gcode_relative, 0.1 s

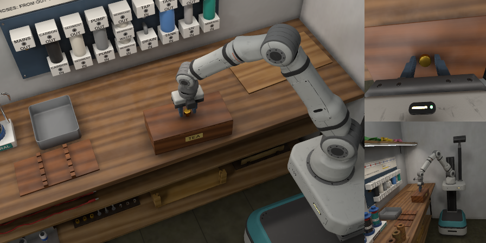R 443 -399 117, -1 -10 -100, -100 5 0, 42. Base. Camera 822 657 1463, -20 -59 -78, -93 36 -3

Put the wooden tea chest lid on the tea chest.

G91 G1 X0.1 Y0.0 Z7.8
